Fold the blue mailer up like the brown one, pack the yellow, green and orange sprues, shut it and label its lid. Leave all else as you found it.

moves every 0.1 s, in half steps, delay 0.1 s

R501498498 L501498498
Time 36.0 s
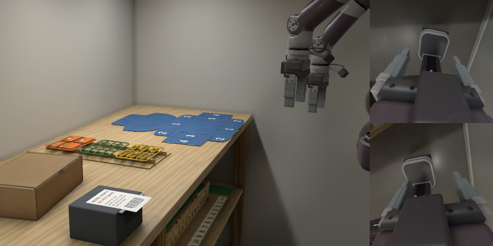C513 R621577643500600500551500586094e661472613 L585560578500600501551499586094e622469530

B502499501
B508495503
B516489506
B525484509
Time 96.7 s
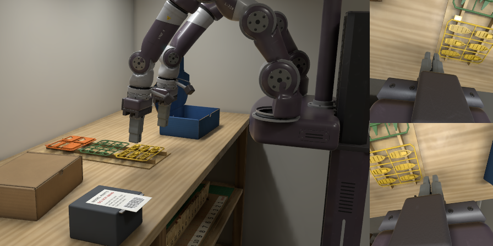C513 R482589609489599505533499594007e538484620 L465590560489599502532502595007e516478553

R466568505502502510500 L465566516506502510500
R483556503499500506500 L481554511
R493542501 L496542507
R496524494 L502522510
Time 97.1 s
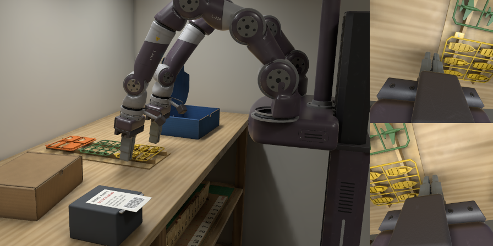C513 R475603610484599505534500594007e530496619 L458604563484599505534500594007e506490554

R497508487 L506508514
R496500485 L507500517
R496498485 L509498518
hold
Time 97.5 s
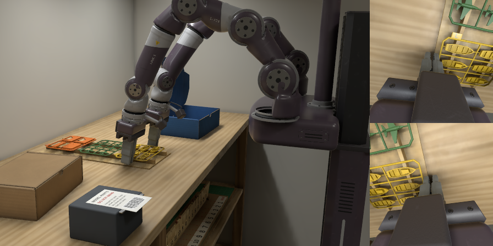C513 R474605607484599506534500594006e529498617 L459605566483598505533501594005e506491556

L505498507
R498498495499500502500
hold
hold
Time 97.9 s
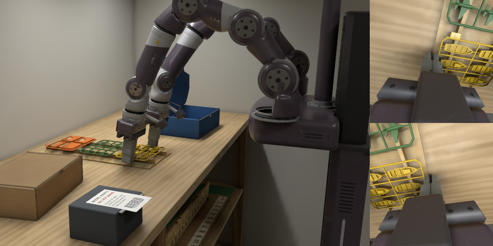C513 R474605607484599506534499594005e529498617 L459605566483598505533501594005e506491556

R498490495 L504492506
R498480495 L504480506
R497456496 L505458507
R501434503 L509438513
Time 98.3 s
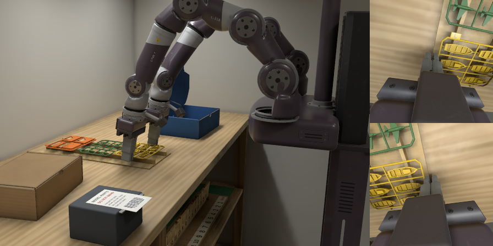C513 R474601607485599507534499594005e530496617 L459602566483598505533501594005e508488556

R511426523 L516430535
R522432545 L528434556
R535450564 L539452575501502498500
R544468573496502498500 L547470586500502496500
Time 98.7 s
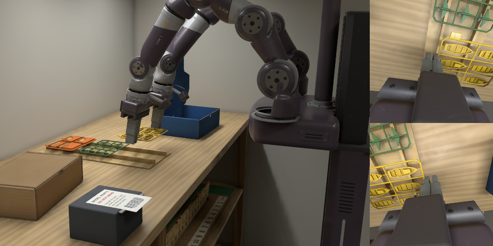C513 R479589616484598506534499594006e537485623 L463589575483599505534501594005e516480560

R547484577496502496500 L549486589501502494500
R546492579498502495500 L549494589
R547496586499502497500 L549498598502504496500
R547496595 L549498607503502499500
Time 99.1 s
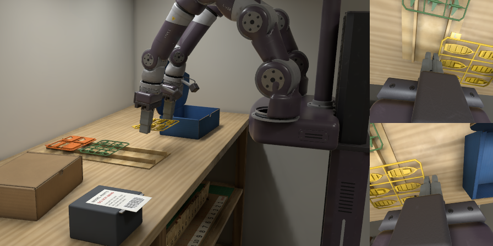C513 R488587634487599506535499594005e542479633 L472588593486599504535501594005e521479569

R545496598 L546498610504502502500
R540496596499502502500 L543498606
R538496595 L541496605
R539498593 L541496605
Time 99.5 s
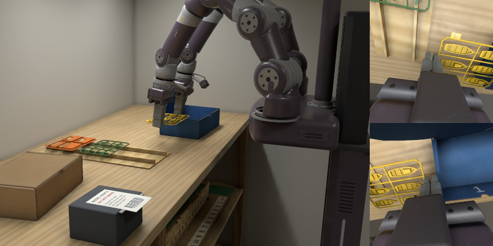C513 R497587655486599505536500593006e547476644 L481588614486599503535502594005e525481580

R539498593 L540498605504502502500
R539498593 L540498605505502503500
R540498591499502502500 L540496605
R540498591 L540496605
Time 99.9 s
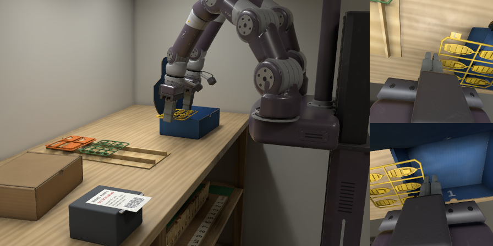C513 R504587675485599505536501593006e552475655 L488588634485599504536502593005e529485591

R539498593502500501500 L540496605505502503500
R540500591502500501500 L540498603
R538502586 L538500599
R535508578 L536506589
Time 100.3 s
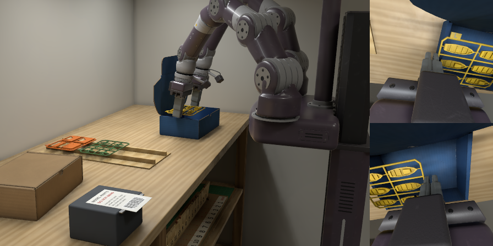C513 R512587695484598506536500593006e556477665 L496588654484599504536502593005e534492602

R525530553 L526528564
R514556525 L515552537
R507570504 L507570517
R503572495 L503570508
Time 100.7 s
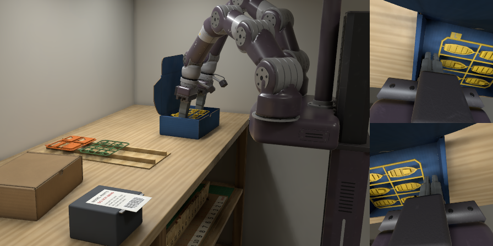C513 R515597703484598506536500593006e553483673 L499598662484599504536502593005e534502609

R502562492 L504558504
R502546492 L504542504
R504524493 L504522504
L502504505504502502500
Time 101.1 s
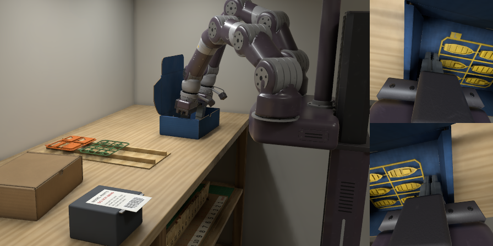C513 R515607704484598507537500593006e550490676 L499608662484599505536501593005e533508611

hold
hold
R504498502 L498498495
R507492508 L496492487
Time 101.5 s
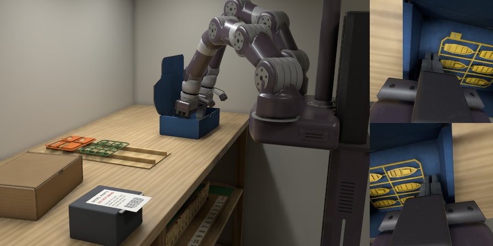C513 R516607704484598507536500593007e550490676 L499608662484599505537501593007e533508611

R504454509 L496454487
R501412503 L497412492
R498392495 L498394490
R496402480 L493402479
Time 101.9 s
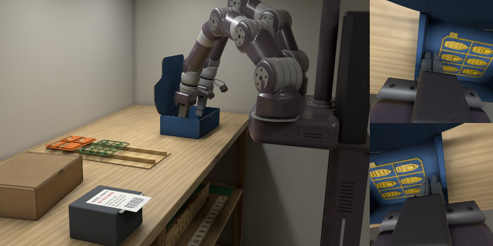C513 R516593705484598506536500593007e556481672 L498594660483598506537500593007e534498606

R481436448 L479434443499498497500
R465470413499500497500 L465468409
R457490389497500496500 L457490385497498496500
R455496379497500496500 L456496378497500496500
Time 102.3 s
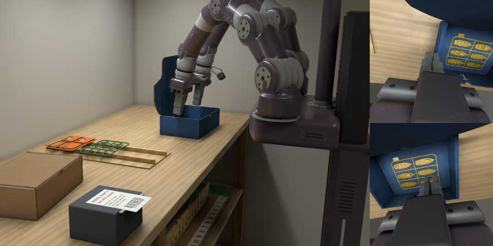C513 R510585690485599506537500593007e556475661 L492585644485599506536500593007e532487595

R455498379 L457498376497500496500
R455498379499498497500 L457498376
R455498379497498496500 L457498376497498496500
R455498379 L454498377
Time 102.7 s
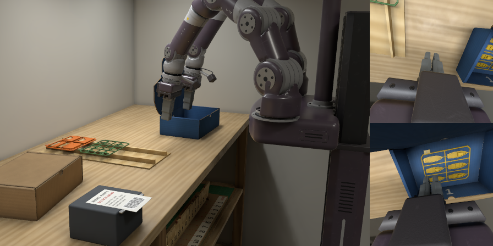C513 R501585665488599506536499593007e550475649 L483585619487599505536500593007e527481582

R455498379496498498500 L454498377497498496500
R453500378496498498500 L454498377
R448500385 L451498384497498496500
R441500395496498498500 L442498393
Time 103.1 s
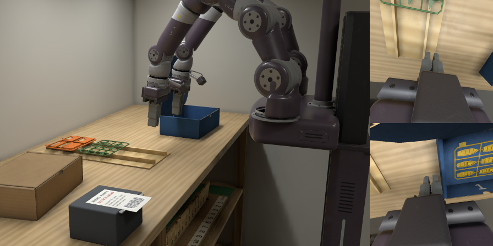C513 R490585641489599505536499593007e544478637 L473585595489599505535499594007e522478569

R422500414497498501500 L424500411497498501500
R404500432500498504500 L403500430500498504500
R387500448501498507500 L388498447501498507500
R377500459500498509500 L379498456501498507500
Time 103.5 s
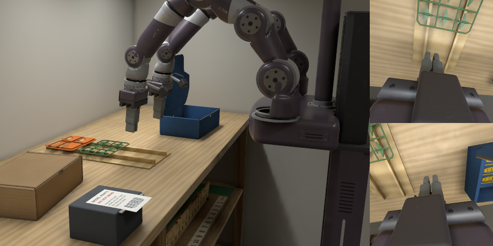C513 R471584626488599505534499594007e534487629 L454585579488599505534499594007e512483561

R375500464500498509500 L376498461500498509500
R382500468502498510500 L385498463502498510500
R426500479 L427498477
R473498491 L471498490
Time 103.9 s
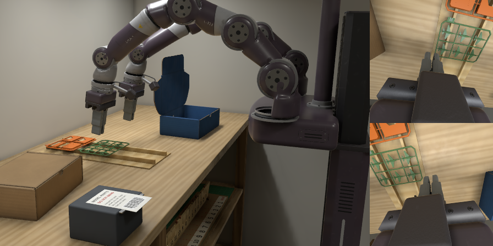C513 R449585620484599506533500594007e522503625 L432585572484599506533499594007e501494557

hold
hold
hold
hold
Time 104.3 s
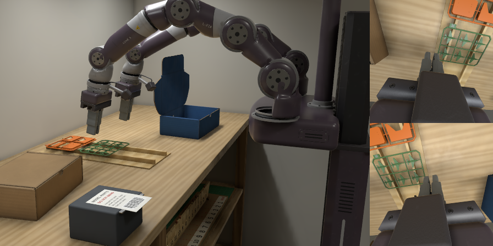C513 R449584620483598506533500594007e522503625 L432585572483598506533500594007e501494557

R499500502
L500498500
hold
hold
hold
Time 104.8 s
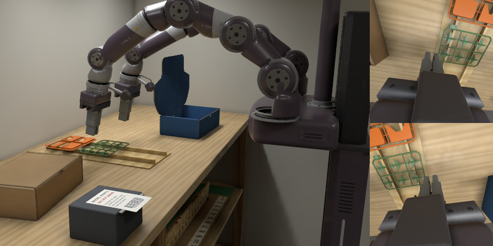C513 R449584620483598506533500594007e522503625 L431585572483598506533500594007e501494557

R492534503501500503500 L494532508501500503500
R483570507502500505500 L485566513502502505500
R480582508502500505500 L482580513502502505500
R483570507502502505500 L484570510502500505500
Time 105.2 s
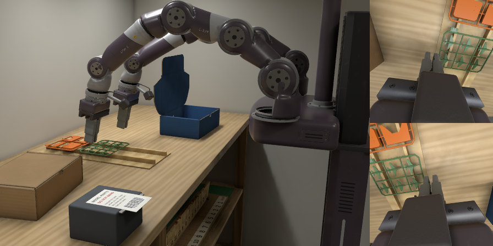C513 R445596621481598507533500594007e519511625 L428596573481598507534500594007e497502559

R492554503 L492556507
R497542501 L499542506500500504500
R498524495 L504522511
R497508487 L505506516
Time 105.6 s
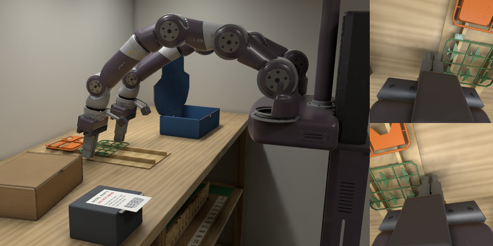C513 R444605621480598508534500594007e517518625 L427605575479597507534500594007e494508560

R495496484 L509498518
R496498485 L509498518
hold
R500498491
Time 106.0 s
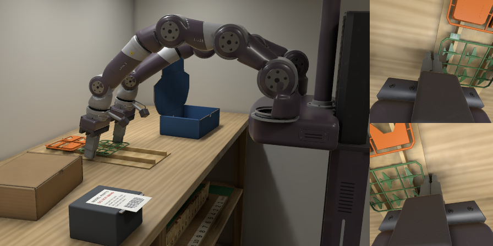C513 R443605619480598508534499594005e517520623 L428605577478597507533501594004e495508561

hold
hold
R499492493 L505490507
R500480496 L504480506
R500454496 L505456507
